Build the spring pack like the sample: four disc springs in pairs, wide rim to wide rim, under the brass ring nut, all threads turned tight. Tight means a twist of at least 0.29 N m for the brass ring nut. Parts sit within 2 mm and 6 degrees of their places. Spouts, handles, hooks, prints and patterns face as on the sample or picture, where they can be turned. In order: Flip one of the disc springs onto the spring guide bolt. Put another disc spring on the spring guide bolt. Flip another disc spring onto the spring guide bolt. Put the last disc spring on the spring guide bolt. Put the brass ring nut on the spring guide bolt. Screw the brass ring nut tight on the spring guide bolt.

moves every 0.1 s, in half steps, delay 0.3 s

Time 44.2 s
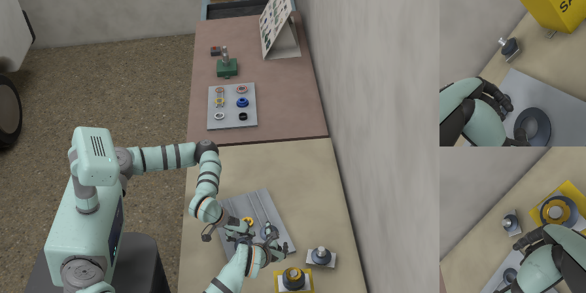C541 R504784475513516598549584480051t512496604i513582605m506537562e428780396 L474830509501600508400501498016t514482591i514442592m505463562e449795580

L497498501
hold
hold
hold
L497516505501500498500
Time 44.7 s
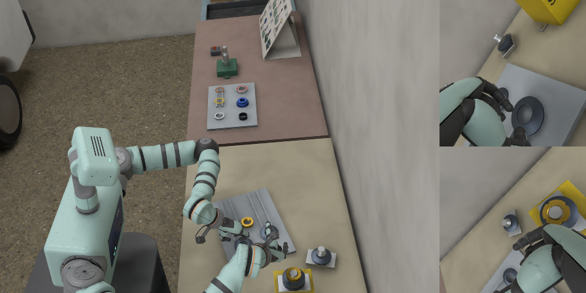C541 R504784475513516598549584480051t512496604i513582605m506537562e428780396 L471830510500599513400500500015t514480591i514442591m505463563e450791579

L497532510
L498532508
L499526506
L497524505
L497520505
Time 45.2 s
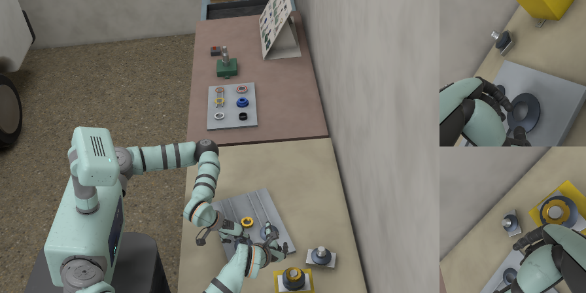C541 R504784475513516598549584480051t512496604i513582605m506537562e428780396 L471834511500599513400500500015t514480591i514442591m505463563e449794580

L498510504
L497502501
hold
hold
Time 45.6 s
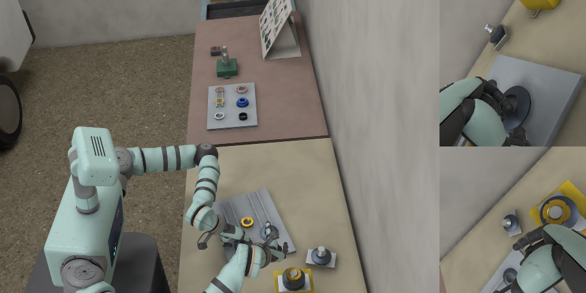C541 R504784475513516598549584479051t512496604i513582605m506537562e428780396 L471840512500599513400500500015t514480591i514442591m505463563e448799581

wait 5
Rt500499500i500502500 L499498502t501495500i501505500
hold
Li501505500
L497496501i500505500
Lt500498499i500505500
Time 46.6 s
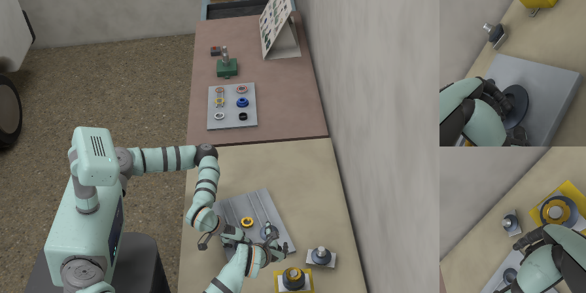C541 R504784475513516598549584480052t512495604i513583605m506537562e428780396 L471841512500599513400500500013t514479591i514443591m505463563e448800581

Lt500498500i500505500
Lt500502500i500501500
Lt500499499i500502498m500500498
Lt500498498i500503498m500500497
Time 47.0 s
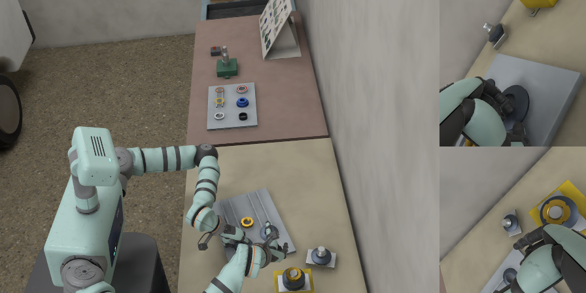C541 R504784475513516598549584480053t512495604i512584605m506537562e428780396 L471841512500599513400500500006t515475591i515448592m505463563e448800581

Lt501497498i501504498
R496494503507500503500 L498492499t501496499m500500497
R497492507516500508500 L498482499e502500496
R496488509524500510500 L496462498m500500497
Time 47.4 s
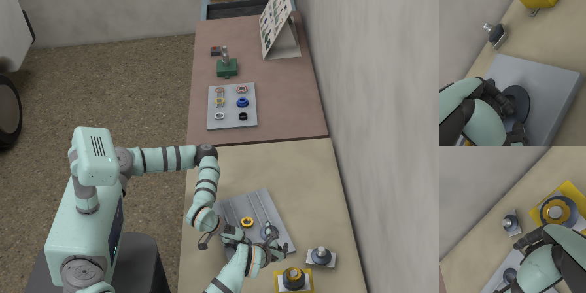C541 R504784475513516598549584480053t512495604i512584605m506537562e428780396 L471841512500599513400500500005t514475590i515451591m505463561e448800581

R493486510530500512500 L496438500
R493486510531500513500 L501416498495500497500m500500497
R493486510531500513500 L505404494485500495500
R493486510531500513500 L510410489477500493500e498478514
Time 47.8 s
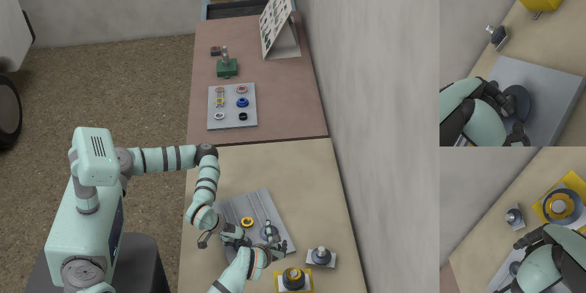C541 R504783477513506599545589489053t512495604i512584605m506537562e428782396 L471837511500599513400500500005t515474591i516451591m505463558e449798580

R494486513531500513500 L515426487469500490500e495510515
R494488513529500514500 L518442486466500488500
R494488513529500514500 L518450486464500487500
R494486513530500512500 L516454485464500487500
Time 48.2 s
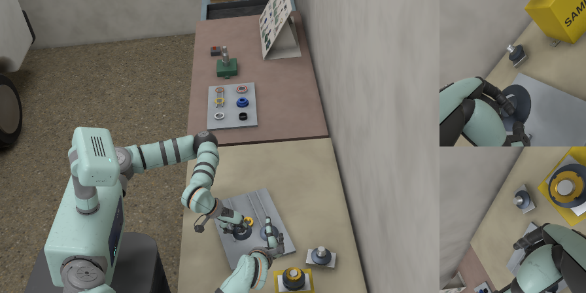C541 R503780478513483598535593511053t512495604i512584605m506537562e428788395 L473818509504600503400504500005t515474591i516451591m505463555e449787582

R493486510528500511500 L514454485464500487500
R494490508521500508500 L515454483463500489500
L517454484463500489500
L519456485464500487500
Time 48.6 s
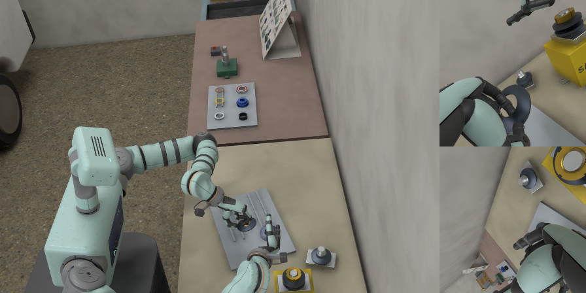C541 R502777481516463592525591532053t512495604i512584605m506537562e428794396 L478807505513596476401513497004t515474591i516451591m505463555e448792586

L517456484464500487500
L515456483464500487500
L515456483464500487500
L517456484463500489500
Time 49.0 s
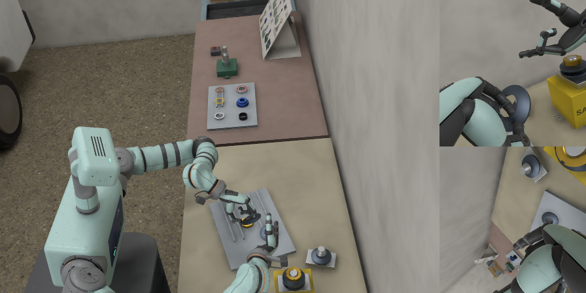C541 R502776482518456588522589540053t512495604i512584605m506537562e428797397 L482797500521585451402520493004t515474591i516451591m505463555e447798587

L518456482463502489500t500495498i500504499m500499499
L518456482464500487500
L516456481464500487500
L515460483466500488500
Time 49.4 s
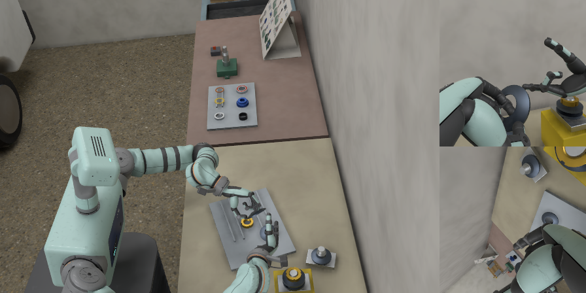C541 R502776482518456588522589540053t512495604i512584605m506537562e428797397 L487787496528566430404526487004t515474591i516451591m505463555e445804586

L514464485468500489500
L508474488476500490500
L502486496
hold
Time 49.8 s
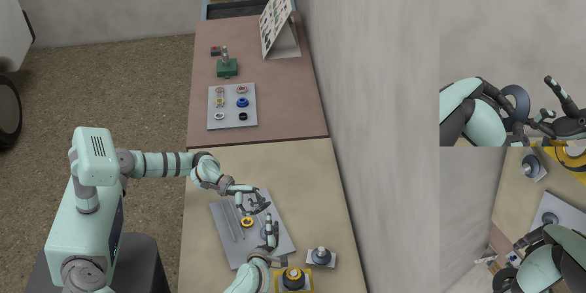C541 R502776482518456588522589540053t512495604i512584605m506537562e428797397 L491777491532543415407530480005t515474591i515452591m505462554e445811582

hold
hold
R490490515502490496500 L497496501
R486486529503482495500
